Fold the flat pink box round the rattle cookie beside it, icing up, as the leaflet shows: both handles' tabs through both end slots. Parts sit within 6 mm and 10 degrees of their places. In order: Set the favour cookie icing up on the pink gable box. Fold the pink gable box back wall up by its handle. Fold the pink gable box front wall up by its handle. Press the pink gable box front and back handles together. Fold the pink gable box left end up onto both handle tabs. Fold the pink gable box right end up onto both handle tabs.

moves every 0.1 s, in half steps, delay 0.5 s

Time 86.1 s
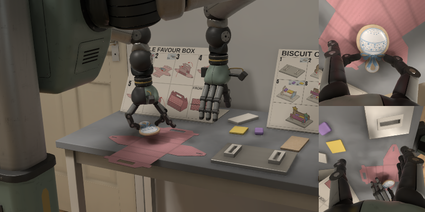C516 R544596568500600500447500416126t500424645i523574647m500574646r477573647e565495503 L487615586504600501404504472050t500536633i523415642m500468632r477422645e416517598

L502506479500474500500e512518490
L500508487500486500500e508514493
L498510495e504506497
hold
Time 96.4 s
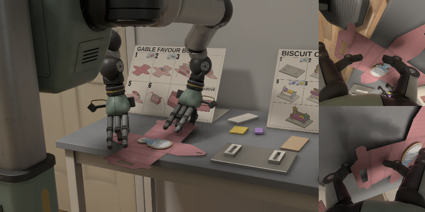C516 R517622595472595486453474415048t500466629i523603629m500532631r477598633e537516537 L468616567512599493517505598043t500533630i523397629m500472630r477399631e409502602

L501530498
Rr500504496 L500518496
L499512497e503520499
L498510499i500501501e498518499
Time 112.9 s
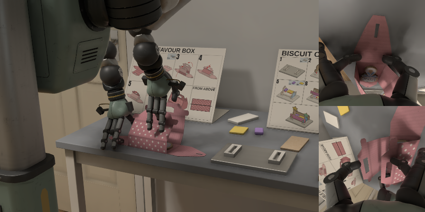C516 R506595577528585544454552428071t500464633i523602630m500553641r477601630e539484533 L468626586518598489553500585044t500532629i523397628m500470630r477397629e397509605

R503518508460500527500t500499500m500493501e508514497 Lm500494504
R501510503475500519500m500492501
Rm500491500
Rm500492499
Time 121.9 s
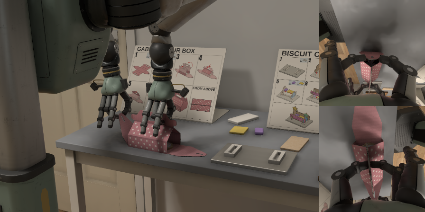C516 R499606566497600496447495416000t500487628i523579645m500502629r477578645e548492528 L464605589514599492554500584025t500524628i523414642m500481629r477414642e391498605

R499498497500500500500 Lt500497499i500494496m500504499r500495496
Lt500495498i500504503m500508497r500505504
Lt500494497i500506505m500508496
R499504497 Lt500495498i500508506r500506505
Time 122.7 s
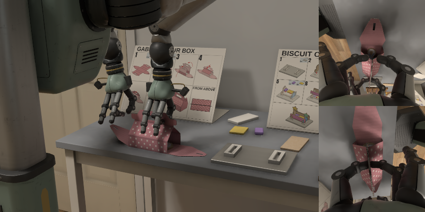C516 R499606566497600496447496415000t500487628i523578645m500502629r477578645e548492528 L468603586516598490554500584014t500519628i523400631m500487629r477400631e392497605

L496498503t500508501i500489491m500491501r500495496
L496498505501500503500t500511502i500493494m500489501r500496497
L494500504t500512501m500488500r500497498
L491504505t500512501m500489500r500496496
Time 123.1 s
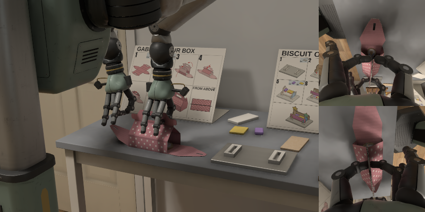C516 R499606566497600496447496415000t500487628i523578645m500502629r477578645e548492528 L468603586516598490554500584005t500514627i523412641m500491627r477406637e392497605

L486506506502500501500i500497497m500492500r500496496
L483508507503500504500
L481512511502500505500i500498498
L478518514504500506500t500501500i500497497
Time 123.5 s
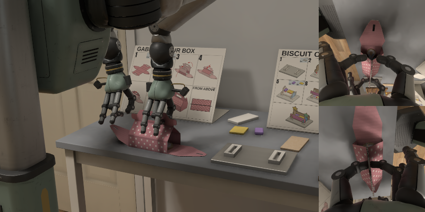C516 R499606566497600496447496415000t500487628i523578645m500502629r477578645e548492528 L467603587516598490553500585022t500521629i523402633m500480630r477402634e392497605

L475524515505500504500
L473528514504500506500
L473534514505500507500
L479536512505500507500
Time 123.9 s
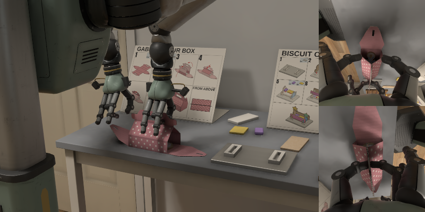C516 R499606566497600496447496415000t500487628i523578645m500502629r477578645e548492528 L465605589514599491554500584043t500531629i523400631m500470631r477398630e390497605

L481540511505500507500
L485540508505500507500
L491534505504500506500
L493522501
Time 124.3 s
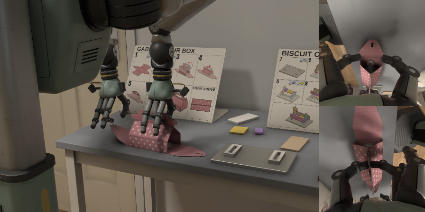C516 R499606566497600496447496415000t500487628i523578645m500502629r477578645e548492528 L459610592509599494554500584045t500532629i523400631m500469631r477397629e390499606

L497508501502500501500
hold
hold
L499498497
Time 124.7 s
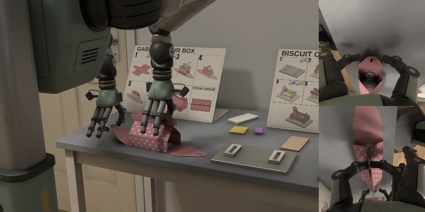C516 R499606566497600496447496415000t500487628i523578645m500502629r477578645e548492528 L455619595504600497554500584045t500532629i523400631m500469631r477397629e392504605

hold
Rm500485489
L501498498
hold
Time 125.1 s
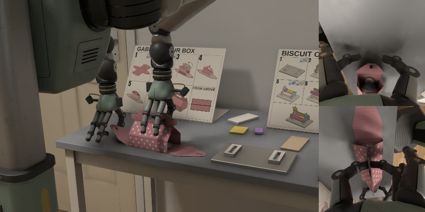C516 R499606566497600496447496415000t500487628i523578645m500502629r477578645e548492528 L454622596503600498554500584045t500532629i523400631m500469631r477397629e393506605

hold
Lt500502500i500498498
Lt500498500m500504500
L502500496t500495500m500507500
Lt500491500i500497497m500510500
L502498496t500489499m500512500
Lt500488499m500505500
L502500496m500505500
Lt500503499i500497497m500502499r500501501
Lt500503499i500499499m500506498r500503503
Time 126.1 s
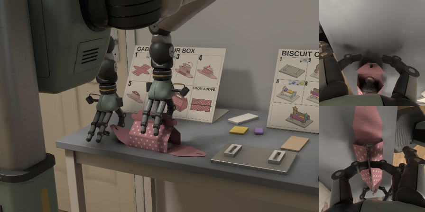C516 R499606566497600496447496415000t500487628i523578645m500502629r477578645e548492528 L455622595503600498554500584039t500531629i523401632m500473631r477397629e394506605

L498498499t500502500i500496497m500502500r500500501
Lt500496500
Lt500498500m500500501
L501492498t500498500m500500501e504492502
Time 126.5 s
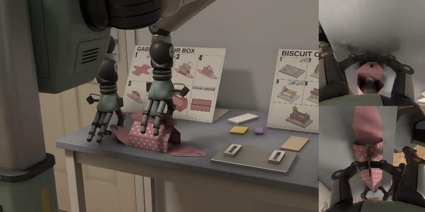C516 R499606566497600496447496415000t500487628i523578645m500502629r477578645e548492528 L455622595503600498554500584020t500519629i523401632m500481631r477397629e394506605

L502484496499500497500e497486501
L505474494497500496500t500497499i500501501m500503498r500499499
L508468493496500494500t500498500i500500499m500499500r500498498
L514462489496500494500t500498500i500500499m500499500
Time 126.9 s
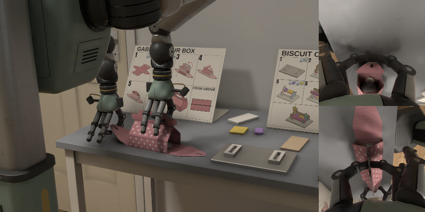C516 R499606566497600496447496415000t500487628i523578645m500502629r477578645e548492528 L455622595503600499554500584019t500521629i523399630m500484630r477398630e394506605

L520456485495500493500i500499499r500497497
R499502497 L527454482495500491500t500499500
L531458477495500491500
L533466478493500492500
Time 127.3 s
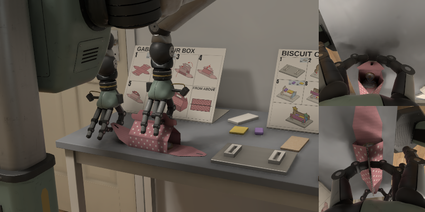C516 R499606566497600496447496415000t500487628i523578645m500502629r477578645e548492528 L456618594505600497554500584016t500520629i523398629m500485630r477399631e393503605

L531474477495500493500
L527482482496500494500
L518488486497500496500
L509494491
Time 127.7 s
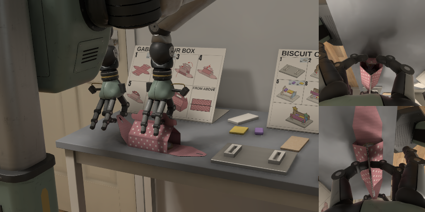C516 R499606566497600496447495415000t500487628i523578645m500502629r477578645e547492528 L461609591511599494554499584017t500518629i523397628m500484631r477399631e391499605

hold
hold
hold
R497504496 L503498495499500497500
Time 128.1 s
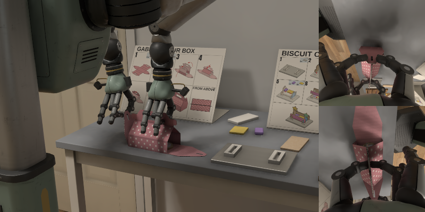C516 R499606566497600496447496415000t500487628i523578645m500502629r477578645e547492528 L468604587515598490554500584016t500518629i523397629m500484631r477399631e392498605

Rt500508497m500484488 L506498492498500495500
R498504495 L511498492495500493500
L512498490494500490500
R497504496 L511500492495500491500
L511500492495500491500
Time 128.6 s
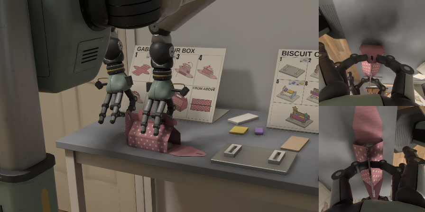C516 R499606566497600496447496416000t500487628i523578645m500502629r477578645e547492528 L469604586516598490553500584016t500518629i523397629m500484631r477399631e392498605

L511498492495500493500
L507498495496500494500
L504498495498500495500
L503498495
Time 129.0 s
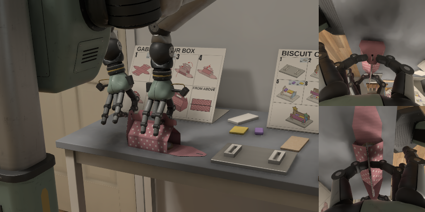C516 R499606566497600496447496415000t500486629i523578645m500502629r477578645e548492528 L471603584522597486553500584016t500518629i523397629m500484631r477399631e390500606

L502498496
L501500498498500499500
hold
hold
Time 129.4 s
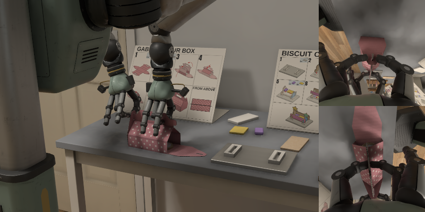C516 R499606565497600496447496416000t500486629i523578645m500502629r477578645e547492528 L473604583526595483553500584016t500518629i523397629m500484631r477399631e388502606

Rt500507497m500488491 L499496497t500502500m500498500
R499502497t500502499m500496497 L499494497t500505500m500495500e502490501
R499500497t500499500m500500501 L500490500502500501500t500507501m500493500
Rm500501500 L501486498t500506500
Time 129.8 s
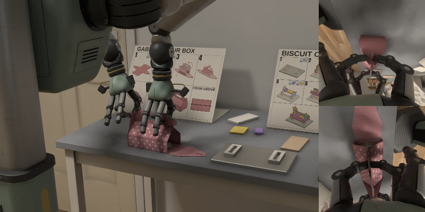C516 R499606565497600496447496416000t500486629i523578645m500502629r477578645e548492528 L474604583527595482553500585016t500518629i523397629m500484631r477399631e388502606

R497498496t500499500 L501476498502500501500
R500496496t500499500m500501500 L504466497503500504500
R511496492t500497500i500502499m500503500r500502499 L517462488505500509500
R526498484503500499500t500492501i500509495m500510500r500509495 L531468477507500512500
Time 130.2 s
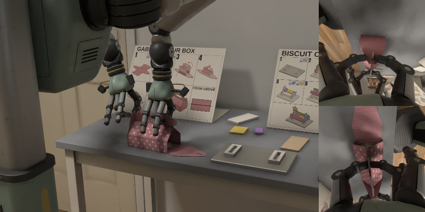C516 R499606566497600496447495415000t500486629i523578645m500502629r477578645e548492528 L474603583527595482553500585021t500520629i523397629m500481631r477399631e387501606

R548500470t500490500i500514493m500516500r500514492 L544484468509500513500
R567502459504500497500t500489500i500518489m500516501r500514492 L550506466509500513500
R576508455504500497500t500489500i500515491m500515501r500513492e553520432 L535532475506500510500
R572518457504498497500t500488502i500511492m500513501r500510492e552532430 L515552487
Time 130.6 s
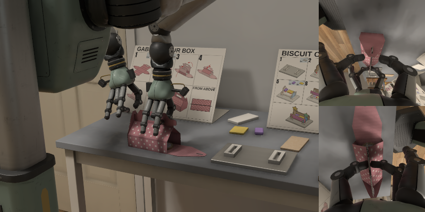C516 R499606565497600496447495416002t500484629i523578645m500504630r477578645e548492528 L475597583525595484553500585030t500525629i523397629m500477631r477399631e388498606

R561538461i500507494m500510500r500508493e543550439 L502558496502500501500
R549556468t500495501e531552455 L496550500
R540570473t500499499m500503500r500504497e518556471 L496540500500500500500
R528570478t500501499i500502499e511560478 L498528499e507514499
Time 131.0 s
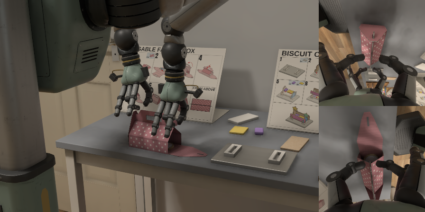C516 R511606559499600499447498416026t500475629i523592637m500519630r477592637e555491519 L484596577516598490554500584030t500525629i523397629m500477631r477399631e405494602

R515556487t500502499e503550488 L498520499e504516497
R504536495 L497514501e502512501
R498516499 L496510498
Lt500499501m500501501
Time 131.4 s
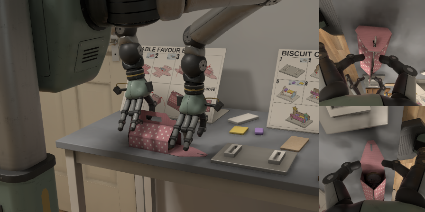C516 R524616551499600500447499415046t500466630i523601630m500530630r477601630e565500506 L485608576514599491553500585030t500525629i523397629m500477631r477399631e411501601

hold
Lt500498501i500501501m500502501r500498498
Rt500504501m500499502 Lt500496500i500504504m500505499r500501500
R497502496t500507501m500496502 L496506498i500506505r500502502
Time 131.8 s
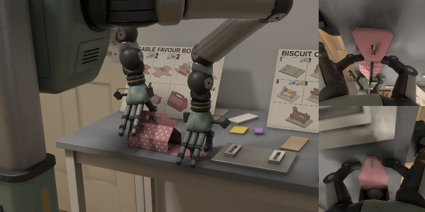C516 R528627549500600500447499415045t500467628i523603629m500530630r477603629e566510503 L485611576515598491553500585031t500525628i523397629m500476630r477399631e412503600

R500500496t500510500m500492501 L496504498i500506505r500503502
Rt500512500m500489501 Li500505504r500502501
R499502497t500499500m500492501 Li500505504r500502501
Rt500499499i500499501m500499499r500499501 Li500505504r500505503
Rt500501498i500496503m500496497r500497503 Lr500506504
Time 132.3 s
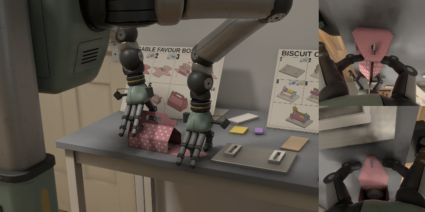C516 R528627549500600500447500415043t500468628i523603629m500529629r477602629e566510503 L485611576515599491553500585031t500525628i523399630m500476629r477402633e412503600

Ri500494505m500499498r500494505
Rt500504499i500494505m500497499r500494505 Li500500499
R496498498i500494505
R496490498t500503500i500494504m500496500r500496503 Li500500499r500501501
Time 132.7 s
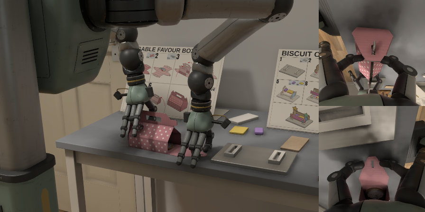C516 R528626548499600500447500415033t500473629i523603629m500524631r477602629e566510502 L485611576515599491554500584031t500525628i523405636m500476630r477405635e412503600

R496478498501500503500 Li500503502r500501501
R496466500503500504500t500505499i500497502m500494498r500495503
R492460503504500506500i500494504r500494504
R486452506505500509500t500504499i500493504m500496499r500494504
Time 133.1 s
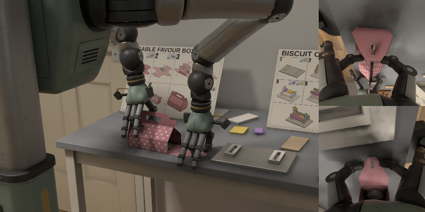C516 R528627548500600500447500415033t500473628i523597634m500524629r477597634e566510502 L485611576515599491554500584031t500525628i523408638m500476630r477410639e412503600

R478444509506500510500i500495503m500495499r500494504
R470442516506500510500t500503499i500497501m500497499r500496502
R464448520506500510500r500498501
R460458523506500510500t500504499i500501499
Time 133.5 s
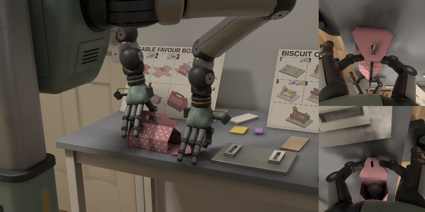C516 R527622548498600501447500415032t500473629i523592638m500523630r477592637e567508500 L485611576515599491554500584031t500525628i523410639m500476630r477411639e412503600

R460468523505500509500i500502499m500498500r500502499e497486512
R467478517504498506500i500503499m500498500
R474486512502498505500m500497500
R484492506501500503500
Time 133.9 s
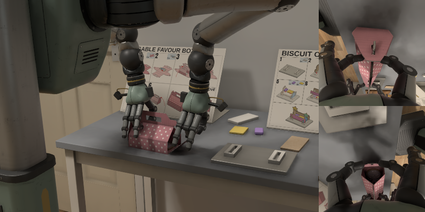C516 R522610551490599506447500415030t500474629i523585641m500522630r477586641e569504495 L485611576515599491554500584031t500525628i523411639m500476630r477411640e412503600

Rt500503499m500498499
Ri500499500m500497499r500499500
Rt500504499i500498501r500498501
R497500501i500498501m500497499r500497501
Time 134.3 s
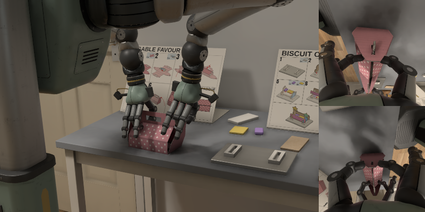C516 R515604556485598509447500415027t500476629i523588640m500520630r477587640e568501497 L485611576515599491554500584031t500525628i523411639m500476630r477411640e412503600

R495500502501500503500i500498501m500499500
R492500503505500504500m500498500r500499500
R488500505505500507500t500504498i500498501m500497499r500499501
R486500506505500509500i500497502m500496499r500498502
R486500506505500509500t500505498i500495502m500495498r500496502
R487502505505500507500i500495503m500495498r500495503
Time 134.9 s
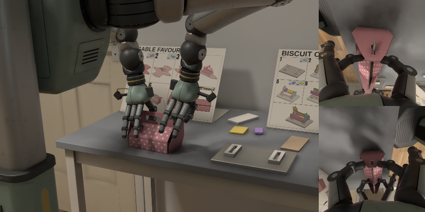C516 R514603557484598510447500415024t500477629i523587641m500518629r477586641e568501498 L485611576515599491554500584031t500525628i523411639m500476630r477411640e412503600

R488502503504500506500t500506498m500495498
R488500501504500506500t500505499i500498501m500496499r500498501
R488500501502500505500t500505500
R491500500501500503500t500505499m500497500
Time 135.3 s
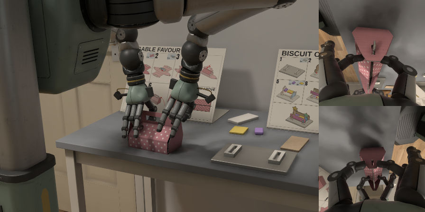C516 R512603558479597513447500415022t500478628i523585642m500518629r477584642e569502496 L485611576515599491554500584031t500525628i523411639m500476629r477411640e412503600

hold
hold
Rt500504499m500498500r500499500
Rt500503499m500500501r500500499
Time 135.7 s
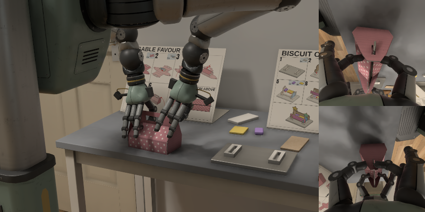C516 R510603560474595516447500415014t500481627i523580644m500512627r477580644e570504493 L485611576515599491554500584031t500524628i523411639m500476629r477411640e412503600

Rt500502500i500501499r500501499
R494502499t500501500i500501500m500500501r500501500
R493502501t500499500i500500501m500500499
Ri500499500m500501500
Rt500499500i500499500
R496500498t500499500m500501500
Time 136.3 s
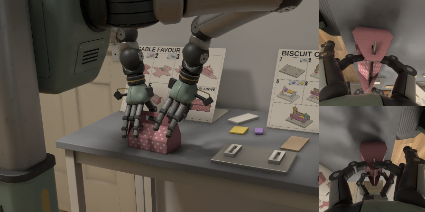C516 R509603560473595517447500415013t500481628i523579645m500512628r477578644e570504493 L485611576514599491554500584031t500524628i523411639m500476629r477411640e412503600

hold
Rt500499500m500501500 Lt500498500m500504500
R499498497t500495500m500504500 Lt500499500m500501500
R502496496t500491501i500511494m500510501r500511494 L497502501t500501500m500499500
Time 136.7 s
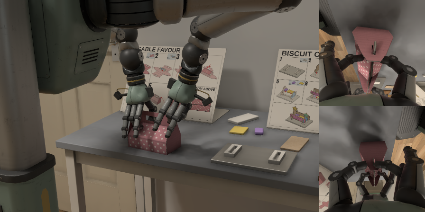C516 R509603560473595517447500415015t500480628i523579645m500513628r477580644e569504494 L485611576515599491554500584031t500524628i523411639m500476629r477411640e412503600

R506496496t500487502i500514492m500514502r500515491 L497498501
R509494495t500489501i500514492m500514502r500518488 L496492500t500502500m500499500
R511488492t500494500i500512492r500513491 L496478498t500502500m500498500
R514480489i500510493m500506501r500510493 L496460498t500506501i500494496m500495501r500494496
R524464483497500496500i500508493 L496430498t500507501i500490493m500494501r500490493
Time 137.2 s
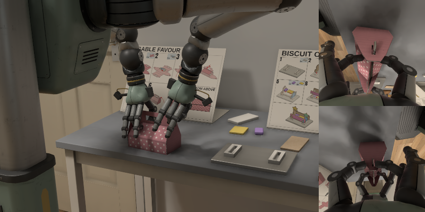C516 R509603560473595517447500415020t500478628i523579644m500515628r477579644e570504493 L485611576515599491554500584031t500524628i523411639m500475629r477411640e412503600

R534450476495500493500r500503498 L496402500i500489492r500489492
R539432475494500490500i500502498e502456477 L480392510i500492493r500492493e466432501
R536420475493500488500 L457396524t500503500i500495496r500495496e445432504
R530422479493500488500i500502498 L438412536i500497497e426444506
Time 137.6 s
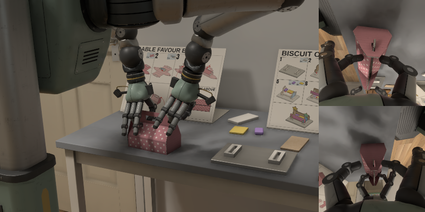C516 R511602558472595517447500415045t500467629i523595635m500529630r477598633e570504491 L485608576515599491553500585034t500526628i523411639m500474629r477411640e411502601

R524432483492500489500i500504496 L430430544t500501500i500498498r500496496e420458505
R517450488495500493500 L443452535r500497497
R510470494498500495500i500504496 L465472521
R506486496 L485486508
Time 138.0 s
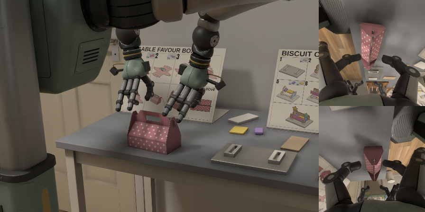C516 R520589554478597514447500415047t500467629i523599633m500531631r477602630e572497484 L482588578515598491553500585045t500532629i523401632m500469630r477400632e406490601

R502496496498500499500
hold
hold
Ri500504496 L496500500
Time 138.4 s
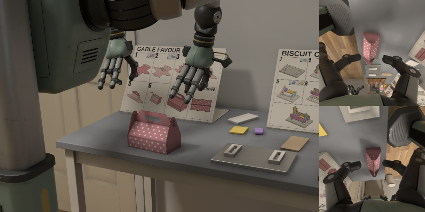C516 R525577550484598510447500415047t500467629i523599633m500531631r477602629e571490481 L469574586515598491553500585046t500533629i523398629m500469630r477400632e390480602

hold
R496498500
R494498499
Ri500506494
